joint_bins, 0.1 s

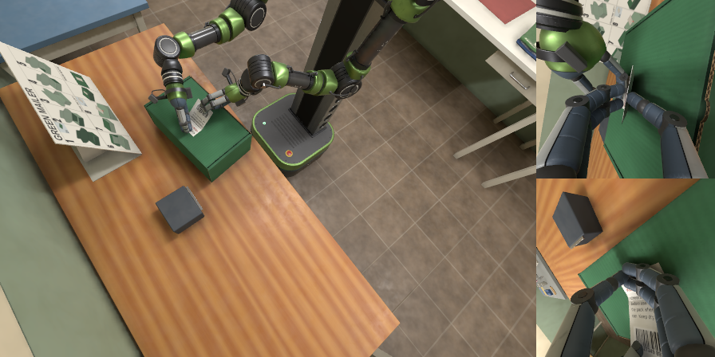R joints -7 27 72 67 -66 108, 692 17 146, 20 51 -84, -30 -78 -55, 0, tips 0 -5 145, 12 4 146, -12 3 146. L joints -21 3 112 11 -88 16, 600 6 178, 86 -29 -42, -48 -18 -86, 2, tips 0 10 144, 12 -9 145, -12 -10 145. Torso joints 635. Base. Camera 808 483 934, -28 -19 -94, -79 60 12

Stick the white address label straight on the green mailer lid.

128 128 128 128 128 128 0 128 128 128 128 128 128 128 128 128 127 124 132 128 128 129 28 128 129 128 128 128 128 128 128 128 128 128 128 128
